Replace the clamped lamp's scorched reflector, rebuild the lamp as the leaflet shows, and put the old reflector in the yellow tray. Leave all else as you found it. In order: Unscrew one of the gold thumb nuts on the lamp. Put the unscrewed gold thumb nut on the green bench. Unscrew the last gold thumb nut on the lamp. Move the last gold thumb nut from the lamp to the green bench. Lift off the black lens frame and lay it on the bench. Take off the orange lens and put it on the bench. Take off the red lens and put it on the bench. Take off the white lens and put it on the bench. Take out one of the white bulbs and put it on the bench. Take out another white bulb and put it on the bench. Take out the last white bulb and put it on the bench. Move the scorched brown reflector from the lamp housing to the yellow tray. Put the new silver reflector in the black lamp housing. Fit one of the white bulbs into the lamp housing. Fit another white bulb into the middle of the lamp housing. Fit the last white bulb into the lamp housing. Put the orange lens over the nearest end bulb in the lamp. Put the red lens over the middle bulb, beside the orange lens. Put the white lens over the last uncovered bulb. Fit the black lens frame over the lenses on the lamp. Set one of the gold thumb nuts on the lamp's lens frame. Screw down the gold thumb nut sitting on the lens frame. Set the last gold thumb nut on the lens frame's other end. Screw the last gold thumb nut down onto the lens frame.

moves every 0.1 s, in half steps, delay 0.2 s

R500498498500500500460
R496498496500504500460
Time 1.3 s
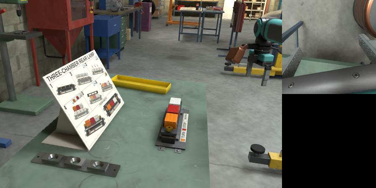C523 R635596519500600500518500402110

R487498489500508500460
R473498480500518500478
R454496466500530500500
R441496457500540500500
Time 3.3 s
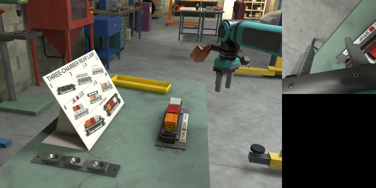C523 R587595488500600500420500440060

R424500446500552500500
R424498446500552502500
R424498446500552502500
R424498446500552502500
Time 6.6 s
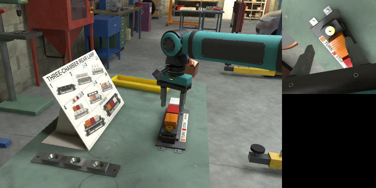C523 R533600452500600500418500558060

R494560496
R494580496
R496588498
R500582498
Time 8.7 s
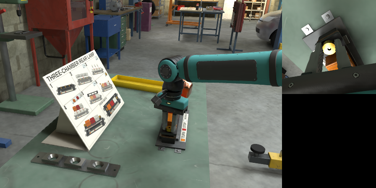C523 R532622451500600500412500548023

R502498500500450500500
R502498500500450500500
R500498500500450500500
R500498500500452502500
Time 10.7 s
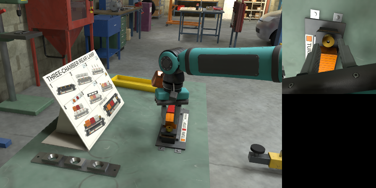C523 R532615452500600500401500489034

R502496498500630498500
R502498498500630498500
R502498498500630500500
R502502500500622500500
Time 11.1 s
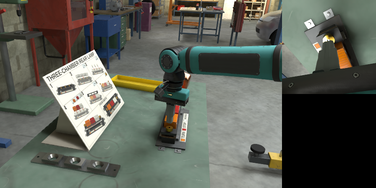C523 R532614452500600500414500551000

R502514500500588500500
R502528498
R502534498
R502532498500494500500
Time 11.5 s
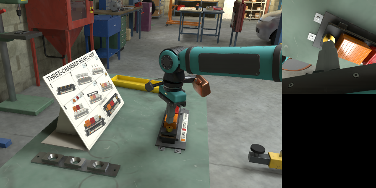C523 R532614452500600500459500591000

R502520498500450500500
R502510498500404500500
R502504498500370500500
R502504498500354500500
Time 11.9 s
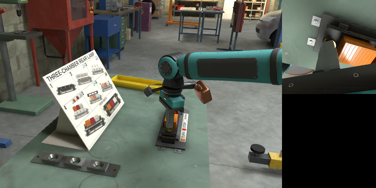C523 R532620452500600500465500594000

R502504498500348500500
R502504500500348500500
R502504500500348500500
R500504500500348502500
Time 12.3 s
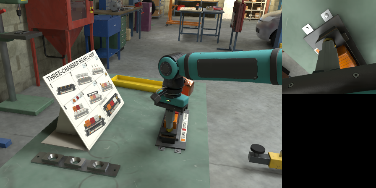C523 R532620452500600500416500555000

R500504500500346502500
R500504500500346502500
R500504500500346502500
R498504500500348502500
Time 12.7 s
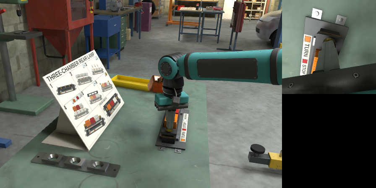C523 R532620452501600500406501465000

R498504500500348502500
R498504498498348502500
R500504498498348500500
R500504498498348500500
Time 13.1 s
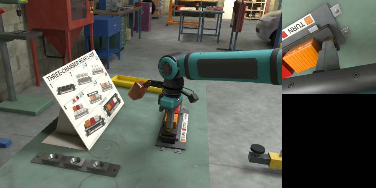C523 R532620452500600500464501407000

R500504498500348500500
R502504498500348500500
R502504498498348500500
R502504498498348500500
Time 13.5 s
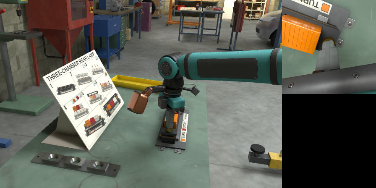C523 R532620452500600500545500411000

R502504500498348500500
R502504500500348500500
R502504500500348500500
R500504500500358500500
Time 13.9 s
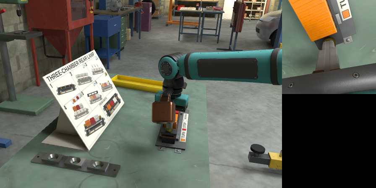C523 R532620452500600500596500474000

R500504500500398500500
hold
hold
hold
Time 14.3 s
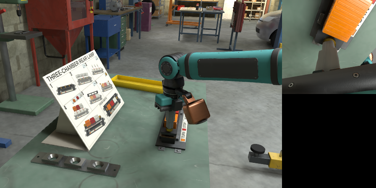C523 R532619452500600500588500548000

hold
hold
R500496500
R500490500500506500500
R500488500500542500500
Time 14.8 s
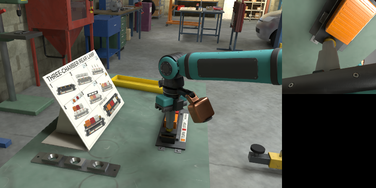C523 R532619452500600500583500556000

R502490500500584500500
R502492500502618500500
R502496500502634500500
R502496498502640502500
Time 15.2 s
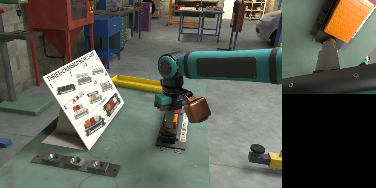C523 R532619452501600500591500541000

R502498498500640502500
R502498498500640502500
R502498498500640502500
R502498498500642500500
